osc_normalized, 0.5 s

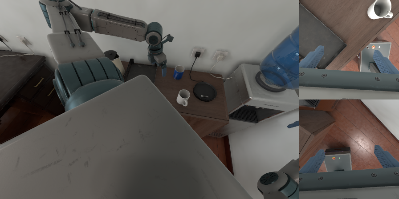R 725 -239 264, 0 0 -100, 0 -100 0, 110. L 411 437 298, 16 -5 -99, -9 -100 3, 110. Camera 92 58 789, 28 41 -87, 83 -56 0

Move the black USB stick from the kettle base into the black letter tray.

[0.000, 0.001, 0.000, 0.000, 0.000, 0.000, -1.00, 0.114, -0.067, -0.142, -0.048, -0.073, -0.050, -1.00]
